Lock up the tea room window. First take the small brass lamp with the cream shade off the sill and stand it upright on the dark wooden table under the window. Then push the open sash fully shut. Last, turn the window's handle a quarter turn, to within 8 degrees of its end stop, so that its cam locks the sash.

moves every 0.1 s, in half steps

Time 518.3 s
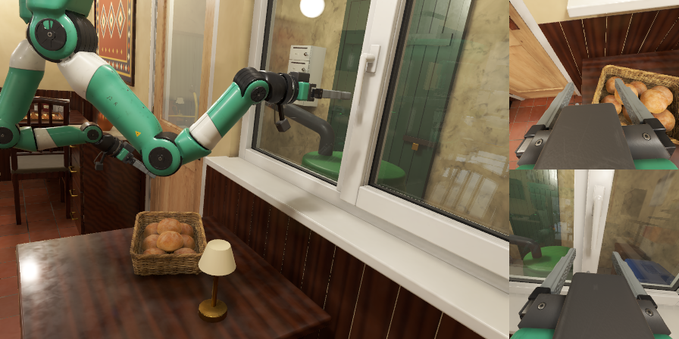C516 R552510480583502556556497417070e457550444 L414604571566560545556500417080e323565509

done
